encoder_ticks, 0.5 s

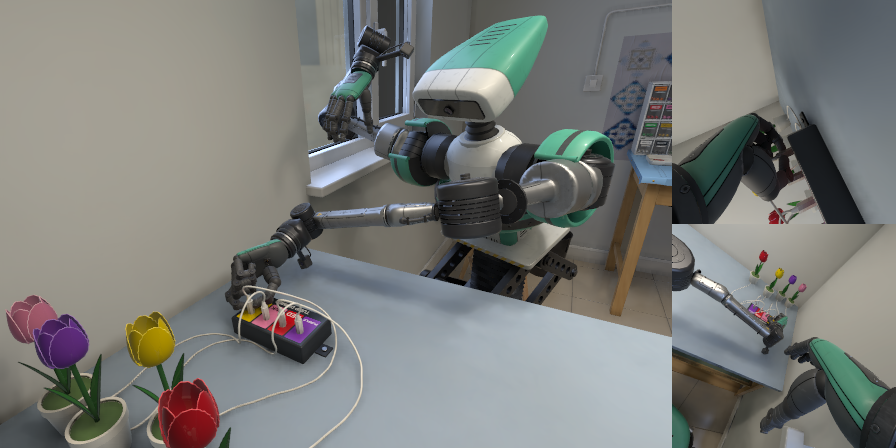R joints 145 64 -64 126 110 -101 53, 366 -163 296, 0 0 -100, 96 29 0, 96, tips 15 -12 123, 21 106 124, 4 106 125, -13 107 122, -28 104 102. L joints 112 -1 -106 66 27 -82 22, 730 2 50, 48 80 -37, -85 53 4, 0, tips 17 -36 106, 18 -57 109, 7 -45 63, -10 -43 56, -21 -42 51. Torso joints 105. Base. Camera 862 531 420, -48 -79 -38, -84 54 -6
3697,2775,1316,3483,3304,894,2648,96,15,-12,123,21,106,124,4,106,125,-13,107,122,-28,104,102,3322,2035,845,2801,2351,1119,2303,0,17,-36,106,18,-57,109,7,-45,63,-10,-43,56,-21,-42,51,105,0,0,2048

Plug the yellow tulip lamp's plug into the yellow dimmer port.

3696,2776,1315,3484,3304,895,2648,96,15,-12,123,21,106,124,4,106,125,-13,107,122,-28,104,102,3323,2032,846,2796,2352,1120,2298,0,18,-47,100,20,-44,101,7,-45,63,-10,-44,56,-21,-41,51,106,0,0,2048
